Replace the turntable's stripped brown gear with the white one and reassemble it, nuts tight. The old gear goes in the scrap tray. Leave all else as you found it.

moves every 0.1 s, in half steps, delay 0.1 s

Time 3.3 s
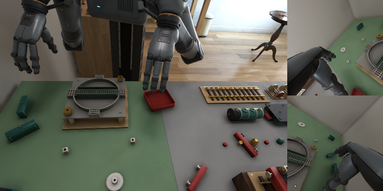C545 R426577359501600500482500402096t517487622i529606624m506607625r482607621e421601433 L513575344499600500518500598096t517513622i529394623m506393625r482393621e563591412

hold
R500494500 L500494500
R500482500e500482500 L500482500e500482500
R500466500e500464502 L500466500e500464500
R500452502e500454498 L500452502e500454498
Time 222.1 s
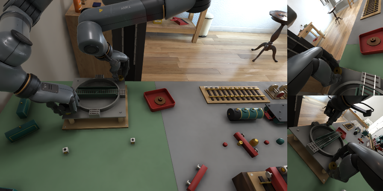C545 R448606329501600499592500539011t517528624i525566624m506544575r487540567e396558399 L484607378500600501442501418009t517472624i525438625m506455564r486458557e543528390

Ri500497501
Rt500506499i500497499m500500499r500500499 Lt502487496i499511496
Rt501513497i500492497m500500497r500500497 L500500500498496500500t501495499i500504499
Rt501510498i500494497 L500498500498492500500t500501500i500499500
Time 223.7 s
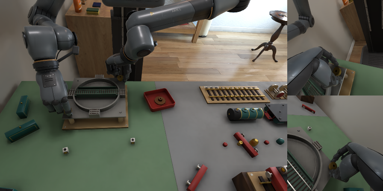C545 R447605330501600500529500404008t516530623i525564624m506545564r487542557e394575429 L484607377501600500588499453018t516478624i526430625m506456574r487460566e577526396

R498502502500572502500 L500500500498428502500e529458512
R498502502500568502500 L500500500498434502500e533492520
R500500502500566502500 L500500502500436502500
R500500502500566502500 L502500502500436502500
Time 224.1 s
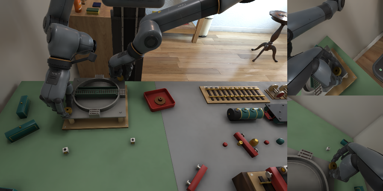C545 R447605330501600499476499403008t516530623i525564624m506545563r486543556e406582430 L485606377501600500600499503018t516478624i526430625m506456575r487460566e585519400

R498500502502568502500 L502500502498432500500t500495500i499505500
R498500502500574502500t505516495 L502500500498422500500i499506500
R498500502500574502500 L500500498498422502500t500495500i499506500
R498500502500560500500 L500500498498438502500t500496500i499506500
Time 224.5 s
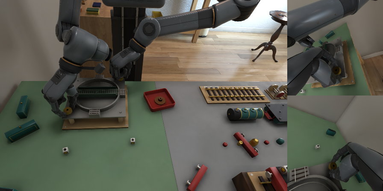C545 R447605331500600499430500429008t516529623i525564624m506545563r486543556e420586425 L485607378500600501585499553012t516474624i525434625m506456575r487460566e592537409

R498500500500538500500t501510498i499491498 L500500498498460500500t500496500i500501499
R498500500t500502500i500498500 L500500500498482498500t501499500i500504499
R498500500500494500500t499500500i500501500 L500500500500500498500t501494498i499509497m500500499r500500499
R498500500500476500500t500499500i500502500e470500508 L498500500500520500500t501492498i499512497m500500497r500500497
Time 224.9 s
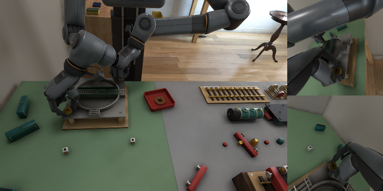C545 R447605331500600499415500447010t516528624i525564625m506545563r486543556e429586421 L485607377500600500569500572010t516472624i525435625m506456575r487460566e591547413

R498502500500456500500t500499499i500502499 L498500500500542500500t501493498i499509497
R498502498502434500500t500498500i500503500 L498500502500566498500i499508498m500500497r500500497
R500500498500424500500t500497500i500503500 L498502502500576498500t501492498i499509497m500500497r500500497
R502500498500430500500t500497500 L498500502502572500500t502490498i499511497m500500497e483398453
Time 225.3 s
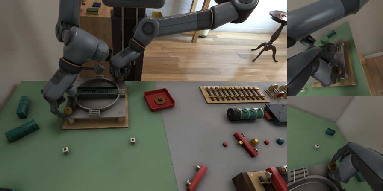C545 R446605331500600500440500420014t516526624i525567624m506545563r486543556e420586425 L485607377501600499590500543009t516472623i525436625m506456571r487460563e592539410

R502500500500436500500t500497500m500499502r500499502 L498500502502564500500t502489497i499512496m500500497r500500497
R500498498500440498500i500501500m500500506r500499505 L498500502502560500500t502487497i499514496m500500497r500500497
R500498498500440498500i500502500m500500506r500500506e445478512 L498500500502558500500t502486496i499514495m500500497
R500498500500440498500m500500506r500499505 L498500500500560500500m500500497r500499498e467498480
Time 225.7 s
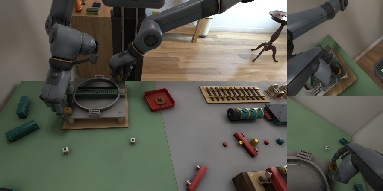C545 R446605330500600500483500401017t516523624i525569625m506544567r487542559e408583429 L485607377500600500600500497008t516471623i525437625m506456567r487460559e585519400

R502500500500440498500m500500505r500499505 L498498502500562500500t503485496i499515495m500500497r500499498e488554497
R502500498500438498500m500499505r500499504 L500498502502566500500m500499498e482568497
R502500496500422500500r500499503 L500500502502582498500t503484495m500499498r500499499
R500500496500402500500 L498500502502600498500
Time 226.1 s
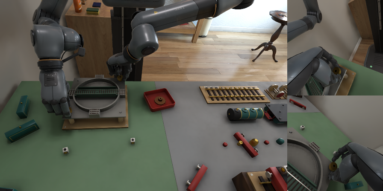C545 R447605330500600500530500405018t516522624i526570625m506544574r487541565e397577430 L485607377500600499588500452008t516471623i525438625m506456564r487459557e580524397

R498498496500394498500r500500501e450438449 L496498502502610500500
R500498498502392498500 L498498502500612500500
R504496498502392498500e497456426 L498498502500612500500e402500477
R504494500500392498500t501503500i500499500 L498498502500610498500
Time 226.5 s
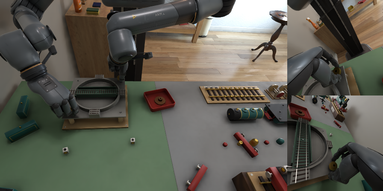C545 R447606329499600500589501455018t516522624i526570625m506544575r487540567e387565420 L484607378499600500526500403009t516472623i525438625m506455563r487458557e564530392

R504496502500400498500t501506500i500496500 L498498502500602498500
R502498502500410500500 L498498504498590498500e437488494
R502500504502430500500t500505500i500496500 L498498504498570498500
R502498504502452500500t500504500i500496500 L498498504498550498500t501488497i499511496r500499500
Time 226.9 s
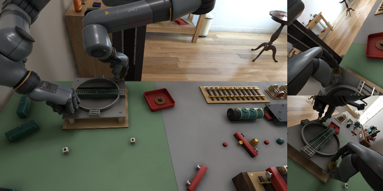C545 R448606329500600499597500524011t517527624i525567625m506544575r487540567e392558404 L484607378500600500457500410009t517472623i525438625m506455563r487458557e547529390

R502498502500474500500t500499500i500496500 Lt500495499i500504499
R500498502500492502500t500502499i500499500 L498498502498504500500t500501500i500499500r500501500
R500500502500514502500t500509498i499494498m500500499r500500499 L498500502498484500500t500501500i500499500r500501500
R498500500500534500500t501515496i499488496m500500497r500500497 L498500502498466500500t500501500i500499500
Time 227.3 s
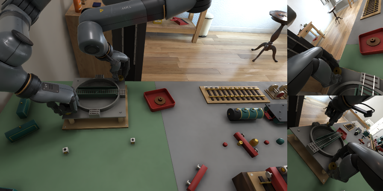C545 R449605330500600500592500538011t517527624i525565625m506544575r487540567e395557399 L484607378500600500445500417011t517474623i525436625m506455563r487458557e543528390

R498498500500556500500t502517495i499486495 L500500500498444500500t500502500i500498500e530504500
R498498500500574500500i499486495m500500497r500500497 L500500500500426500500t500505500i501494500m500500501r500500501
R498500498500590500500m500500497r500500497 L502500498500408500500m500501505r500501505e565506506
R496500500500604500500m500500497r500500497e472526580 L502500498500396502500t500502500m500502507r500502506
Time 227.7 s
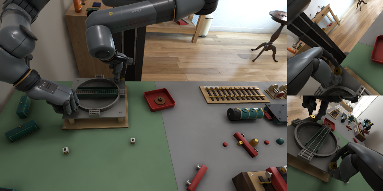C545 R448606330500600500600500493007t515530623i525564624m506544571r487541563e390559408 L484607378500600500487500401017t517477623i525432625m506455564r487458557e549529390

R496498500498610500500m500500497r500500497 L504500498500390502500m500502508r500502506
R498500502498610500500e505544570 L502500498500390500500m500500506r500500505e598494523
R498500502498608500500t504514496i499485495m500500497r500501497 L502500498498390500500m500499505
R498500502500608500500 L502500498498392502500r500499502e588474532
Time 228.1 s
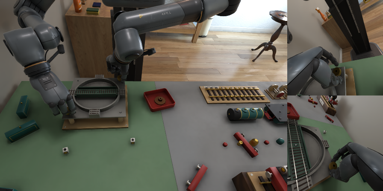C545 R447606330500600500563500423007t515530623i525564624m506544568r487541560e386566423 L484607378501600500563499423018t517478623i526430625m506457573r487460565e568529393

R498500502500598500500 L502502500500404502500r500500501
R498500502498584502500m500501498r500501498 L502502500498416502500
R498500502500576502500 L502502500498424502500r500500501e540484521
R498500502500574502500 L500498502498428502500e542522531
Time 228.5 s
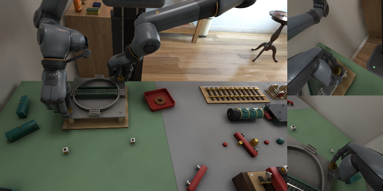C545 R447605330501600499499500400007t515530623i525564624m506544565r487542557e398578430 L485607377501600500598499481019t517478623i526430625m506456575r487460566e582523399

R498500502500572502500 L500500504498430502500
R500500502500572502500 L500500502498428502500t500499500i500503499
R498500502500576502500 L502500500498424500500t500495500i500507499
R498500502500578502500 L502500498498420500500
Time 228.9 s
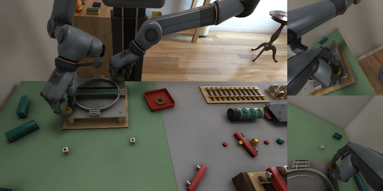C545 R447605331501600499447500415008t516530623i525564624m506545564r486542556e411584427 L485607378500600501594499533017t517477623i526431625m506456575r487459567e591532406

R498500502500568502500 L500498498496430500500i500504500
R498500502500550500500 L500498498496448500500t500496500i500498500
R498500502500528500500t505515496m500500499r500501500 L500500500498472500500
L500500502500490500500t499496500
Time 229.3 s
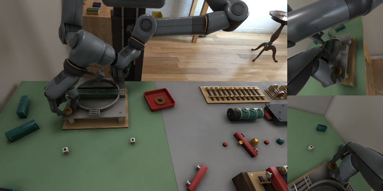C545 R447605331501600499416500446008t516530623i525564624m506545564r486542556e425586421 L485607377500600500570500571011t517473623i525434625m506456575r487459567e591549414

Lt500497499i500506499r500500499
R498500500 Lt501492497i499512497m500500497r500500497
L498500500t502489496i499514496
R498500500500500500500 Lt501491498i499510498m500500497r500500497
Li499509498m500500497r500500497
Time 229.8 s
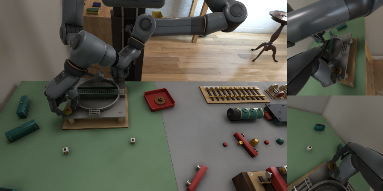C545 R447605331500600499414500448008t517529623i525563624m506545563r486543556e427586420 L485607377500600500569500572008t516471623i525436624m506456573r487459564e590551415

Lm500500497r500500497
L498500500t502489498i499511497m500500497r500500497
Lt502488497m500500497r500500497
Li499512497m500500497
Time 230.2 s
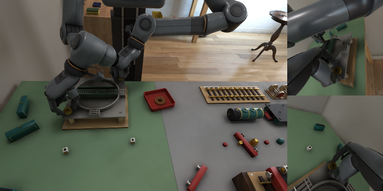C545 R447605331500600499414500449008t517529623i525563624m506545563r486543556e427586420 L485607377500600500569500572008t516471623i525436625m506456569r487459561e590551415

L498500502t502487496i499512496m500500497r500499497
Rt501510498i499492498 Lm500500497
R498500500500494500500t500502500i500499500
R498500500500486500500t500499500i500501500 L498500500500506500500t503486497i499513496m500499498r500499499
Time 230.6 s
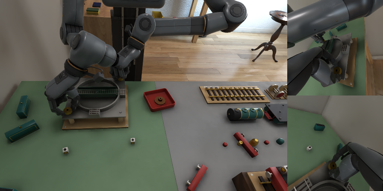C545 R447605331500600499414500449009t517529624i525563624m506545563r486543556e427586420 L485607377500600500569500572008t515471623i525437625m506456565r487459558e590551415

R498500500502474500500t500499500i500501500 L498500500500522500500
R498500498502456500500t500498500i500502500e455496517 L498500500500542500500
R500500498500436500500t500498500i500502500 L498500500500564498500t504485496
R500500498500424498500t500497500i500503500 L496500502500576498500i499514495
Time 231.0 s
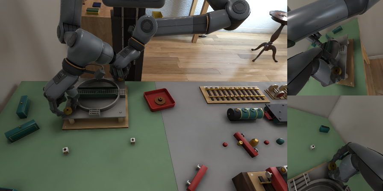C545 R447605331500600500425500433012t517526624i525566625m506545563r486543556e421586422 L485607377500600500580500560008t515471623i525437625m506455564r486458557e592546413

R500500498500424498500m500500501 L496500502502576500500t504484495
R500500498500428498500t500497500i500502500m500499505r500498504e431478523 L496502502502572500500
R500500500500430498500m500500506r500499505 L498502502502570500500t504485495
R500498498500430498500i500501500m500500506r500499505 L498500502502570498500e460460467
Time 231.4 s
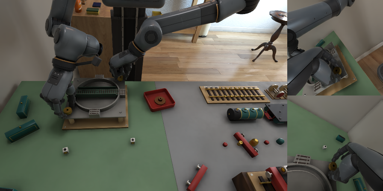C545 R447605330500600500470500404016t517524624i525568625m506544565r486543557e407582428 L484607377500600499600500510008t515471623i525437625m506455563r486458557e588527403

R500498498500428498500i500501500m500500506r500499506 L498500504502572498500e467520482
R502498498500426498500m500500505 L498500504502576500500
R502500498500414498500m500500504r500499504 L500500506502590500500
R502498496500398498500 L498500506502604500500
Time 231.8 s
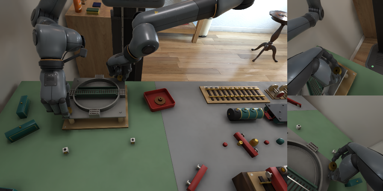C545 R447605330500600500523500403018t517522624i526570625m506544573r487541564e395575429 L484607377500600499591499458008t516471623i525437625m506455563r486458557e580526398

R500496496500392498500e452434451 L498500504502610498500
R500494496500392498500 L498498504502612498500
R504496500500390498500 L500498504500612498500e400500477
R506494500500392498500t500504500i500498500 L500500504500610500500e402482481
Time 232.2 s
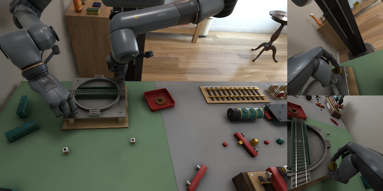C545 R447606329499600500585501447018t517522624i526570625m506544575r487540566e385562419 L484607377500600500534500406009t516471623i525437624m506455563r486458557e563531392

R506494502500400498500t500506500i500496500 L500500504500602498500
R506496502500412498500t500506500i500496500 L500498504498588498500e437484494
R504498502502432498500t500505500i500496500 L502498502498568498500
R502498502502454500500t500505500i500496500 L502498502498546498500t502487497i499510497
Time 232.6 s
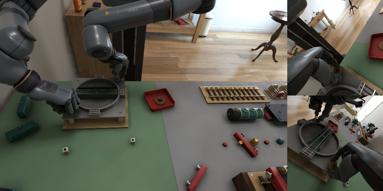C545 R448606330500600499598501518012t517527624i525567625m506544575r487540566e390556404 L484607378500600500461500408009t517471623i525437624m506455563r486458557e546528389

R502498502500476500500t500503499i500498499 L500500502498522500500t501496499i500504499
R502498502500494500500t500509497i499493498m500500498r500500499 L500500502498500500500t500501500i500499500
R502500502500516500500t501514496i499487496m500500497r500500497 L500498500500480500500t500501500i500499500
R500498500500536500500t502516495i499486495 L500500500500464500500t500502500i500498500
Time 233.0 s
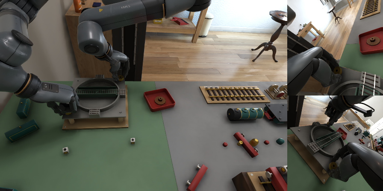C545 R448606330500600500592500539010t517528624i525565625m506544575r487540566e394555399 L484607378500600500444500417010t517473623i525436625m506455563r486458557e543527389

R498498498500558500500t503517495m500500497r500500497 L500500500500444500500t500502500i500498500e530502500
R498498498500576500500i499487496m500500497r500500497 L502500500500424500500t500504500i500496500
R498498498500592500500m500500497e465520573 L502500498500406500500t500504500i500497500
R498498500500604500500t504515496m500500497r500500497 L502500498500396500500t500502500m500500501r500500501
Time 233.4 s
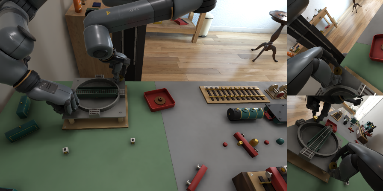C545 R448606330500600500600500500008t516530623i525564624m506544570r487541562e388557407 L484607378500600500481500402015t517475623i525433625m506455563r486458557e549528390

R498498500498610500500e483530577 L502498498498392502500i500499500m500501505r500501505e593496518
R498500502498610500500t503515496i499485495m500500497r500501497 L502500498498390502500i500499500m500500506
R498500502500610500500 L502502498500388502500i500499500m500500506r500501505e594480527
R498500502500606500500m500500497r500501498 L504502498500392502500i500499500m500500506r500501505
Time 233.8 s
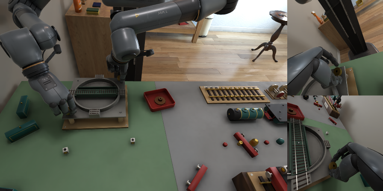C545 R447605330500600500570500428008t516530623i525564625m506544567r487541559e385564423 L484607378501600499556499417018t517477623i526431625m506456568r487459560e568528393

R498500502498592500500 L502500498500408502500m500501505r500501505e560460522
R498500502498574502500 L500500500500426502500e533448512
R498500500500566502500m500501499r500501499 L500500500498436500500m500500502
R498502500500564502500e532520494 L500500500498438500500e527480514
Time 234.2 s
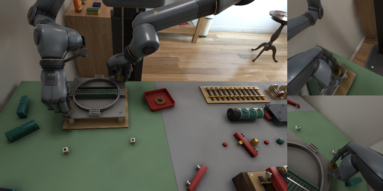C545 R447605330501600499508499400008t515530623i525564625m506544564r487542557e395575429 L484607377501600500596499472018t517477623i526430625m506456574r487460566e581519397

R498500502500562502500e555532486 L500500504500440502500e542534527
R500500502502560502500 L502500502500440502500e551582543
R500500502502560502500 L504500498498438502500t500499500i500502500
R498500502500566502500 L502500498498430500500t500495500i499505500
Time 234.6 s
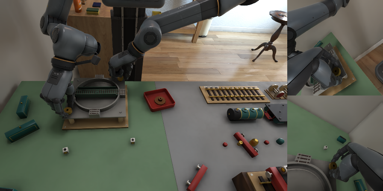C545 R447605330501600500462500407008t516530623i525564624m506545564r486543557e406582426 L485607378501600501599499516018t517477623i526430625m506456575r487460566e588524402

R498500502500576500500 L500498498498422500500
R498500502500568500500 L500498500498432502500t500496500i499505500
R498500502500550502500t503514496i499488496 L502500500498448502500t500496500i499505500
R498500502500526502500t501506499i499495499 L500500500498470500500i500501500
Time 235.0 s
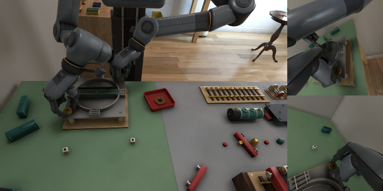C545 R447605331501600500422500438008t516530624i525564624m506545564r486543556e421585421 L485607378500600501578500563011t517473623i525434625m506456575r487460566e592544412

R496500500500504500500t500499500i500501500 Lt500501500i500503499
R496500500500484500500t500499500i500501500 L498500500500512498500t501496499i499507498m500500499
R496500500502466500500t500499500i500502500 L498500500500532498500t502489497i499513496m500500497r500500497
R498500500502446500500t500499500i500502500e441492522 L498502500500554498500t502484495i499517494
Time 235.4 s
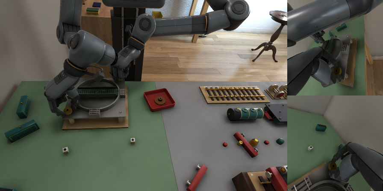C545 R447605331500600499417500444011t516527624i525565625m506545564r486543556e423585420 L485607377500600500571500570011t516473624i525435625m506456575r487460566e591547413

R500500498500428500500t500496500i500505500m500500501 L498502502500574500500m500500497r500500497
R500500498500426500500t500495499i500503500m500499505r500499505 L498500502502576500500m500500497r500500497
R500500498500432498500i500503500m500498507 L498500500502568500500i499515495m500500497r500500497
R502500498500438498500t501498500m500499508r500499505 L496500500502562500500m500500497r500500497
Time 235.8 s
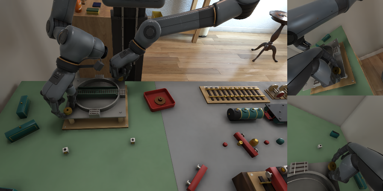C545 R446605331499600500451500413016t516524624i526569625m506545565r487542557e410583425 L485607378500600500595500530008t516471623i525437625m506456571r487460563e591532406

R502500498500440498500t501500500m500500506r500499505 L498500500500562500500
R502500498500438498500r500499505e445470510 L498500500500562500500t503485496m500500497r500499497e460464471
R500500500500438498500m500500502 L498498500502562498500e475528488
R500498498500438498500 L498498500502564500500e480564495
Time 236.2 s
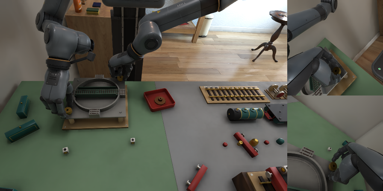C545 R447605330500600500495500400018t517522623i526570625m506544574r487541565e399578428 L484607377500600499599500485008t516472623i525438625m506456568r487459560e582517398

R502500498500426500500 L498500500502578500500m500500497r500499498
R502500496500406500500 L498498502502598500500
R500500496500394498500 L496498502502610500500
R498498494500392498500e472438444 L496498502502612500500e404512471
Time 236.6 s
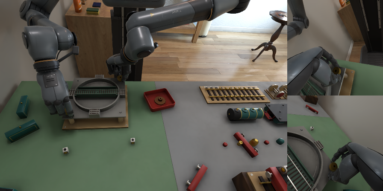C545 R447606330499600500551501414018t517522623i526570625m506544575r487541566e387568426 L484607377500600499575500434008t516471623i525438625m506456564r487458557e574528395

R500496496500392498500 L496498502500612500500
R504494500502392498500 L498498504500614498500
R504496502502398498500t500504500i500496500 L498498504500608498500e413494488
R504498502502406498500 L496498504500596498500
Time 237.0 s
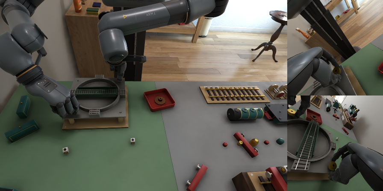C545 R448606329499600499597501478018t517522623i526570625m506544575r487541566e385557412 L484607378499600500502500400008t516472623i525438625m506456564r487458556e555530391

R504498502502424500500t500504500i500496500 L496498504500576498500
R504498502500446500500t500504500i500496500 L498498504500556498500e466486498
R502500502500468500500i500496500 L498498504500534500500
R500500502500486502500t500498500i500496500 L496498504500516500500
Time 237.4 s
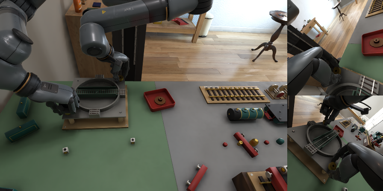C545 R449606329501600499594500534011t517527623i525566625m506544575r487541566e392554400 L485607378500600500448500415008t516472623i525438625m506456564r487458556e544528390

Rt500502499i500497499
Rt500509498i499491497m500500498r500500498
Rt501514497i499488496m500500497r500500497
Rt501510498i499491497e508512503
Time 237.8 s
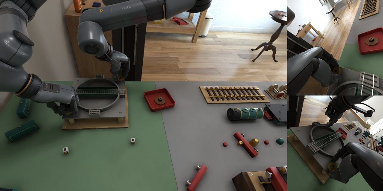C545 R449606330500600500592500540010t517527623i525564625m506544574r487541566e393554398 L485607378500600500442500419008t516472623i525438625m506456564r487458556e543528389

Rt502510498i499490497m500500497r500500497e519528507
Rm500500497r500500497e525536508
Rt502510498i499489497m500500497e525534506
Rt502511497m500500497r500500497
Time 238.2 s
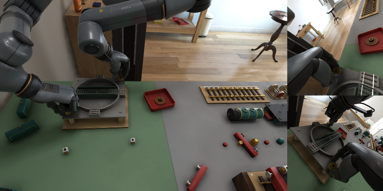C545 R449606330500600499592500539009t516528623i525563625m506544570r487541562e397559399 L485607378500600500442500419008t516472623i525438625m506456564r487458556e543528389

Rm500500497
Rt502512497i499488496m500500497r500501497
R500500502m500500497
Rr500501498
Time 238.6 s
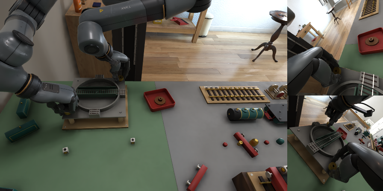C545 R448606329500600499592500539009t516529623i525563625m506544566r487541559e398561400 L485607378500600500442500419008t516472623i525438625m506456564r487458556e543528389

Rt502512497i499487496m500501498r500501499 Lt501488497i499511496m500499500r500499500
Rt503513497r500501499 L496496504500498500500t501496499i500504499m500499500r500499500
R500500502502502498500 L494496504500492500500t500501500i500499500m500501500r500501500
R500500502502516498500i499487495 L494496504500478500500t500501500i500499500m500501500r500501500
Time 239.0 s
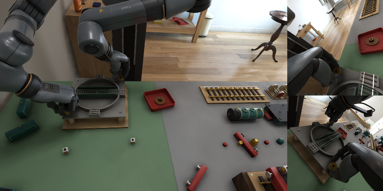C545 R449606330500600499592500539009t516529623i525563625m506545564r486542557e398561400 L484607378500600500442500418009t516472623i525437625m506455564r486457556e543528389

R498500500500534500500t503514496i499487495 L496496504500464500500t500502500i500499500
R498500500500556502500t504515496i499487495 L498498502500444500500t500502500i500499500
R498500500500576500500 L500500500500424500500t500505500i501495500m500500502r500500502e548506503
R498500500500592500500e477534578 L502500500500406500500m500500506r500501505
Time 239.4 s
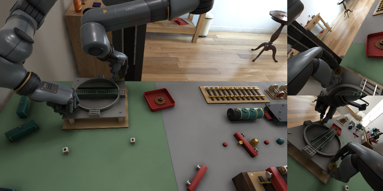C545 R448606330500600500599500516008t515529623i525563624m506545564r486543557e395563405 L484606378500600500466500406012t517474623i525435625m506456564r487458556e547529390

R496502500500604500500 L502500498500396502500m500501507r500502506
R496502502500610500500e500542584 L502500500500392502500t500500501m500501507r500502506e594502520
R498502504498610500500 L502500500500390502500m500500505r500500505
R498502504498610502500e542554561 L502500498500390500500t500499500m500499504r500500504e594484529
